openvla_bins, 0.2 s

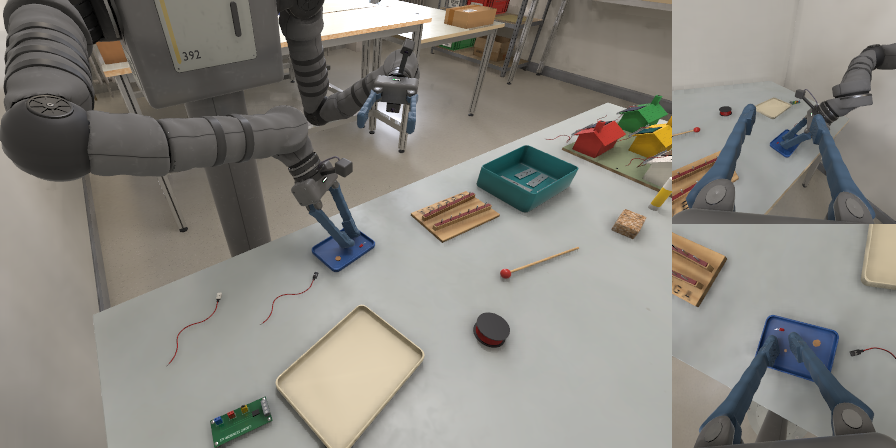R 27 27 729, 49 78 39, -42 60 -68, 16. L 104 -213 708, -26 71 -65, -97 -17 20, 87. Camera 1327, -1 -75 -66

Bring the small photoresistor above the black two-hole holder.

128 129 128 128 128 128 0 129 144 123 131 139 131 152
